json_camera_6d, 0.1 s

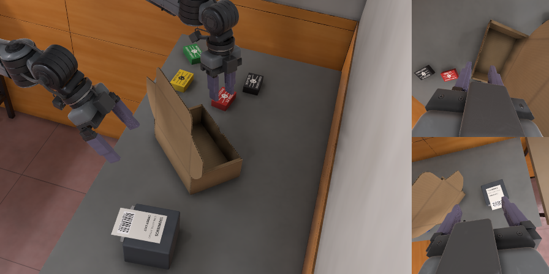R -179 6 1097, 56 69 46, -29 69 -67, 94. L 42 -118 1330, 4 79 61, -81 38 -45, 41. Camera 1092, 6 -68 -73
{"right": {"position": [-0.179, 0.006, 1.097], "rotation": [0.773, -0.239, -0.587, -0.294, 0.685, -0.666], "gripper": 0.094}, "left": {"position": [0.042, -0.118, 1.330], "rotation": [0.589, 0.475, -0.654, -0.807, 0.385, -0.447], "gripper": 0.041}}

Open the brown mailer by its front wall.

{"right": {"position": [-0.180, 0.006, 1.097], "rotation": [0.768, -0.245, -0.592, -0.295, 0.686, -0.665], "gripper": 0.094}, "left": {"position": [0.062, -0.091, 1.303], "rotation": [0.490, 0.479, -0.728, -0.870, 0.322, -0.374], "gripper": 0.041}}
